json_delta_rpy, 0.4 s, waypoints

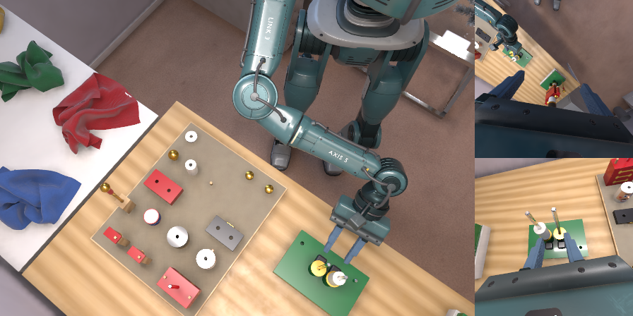R 576 -58 912, 64 -28 -71, -40 -91 0, 38. L 513 205 1315, 0 0 -100, 0 100 0, 110. Base. Camera 685 -266 1767, -34 -4 -94, -10 99 0

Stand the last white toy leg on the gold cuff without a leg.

{"right": {"position": {"x": -84.2, "y": -117.4, "z": -16.7}, "rotation": {"roll": -0.1, "pitch": -0.1, "yaw": 7.4}, "grip": 0.41}, "left": {"position": {"x": -0.3, "y": -0.4, "z": 0.3}}, "base": {"forward": 0.0, "left": 0.1, "turn_left": 0.0}}
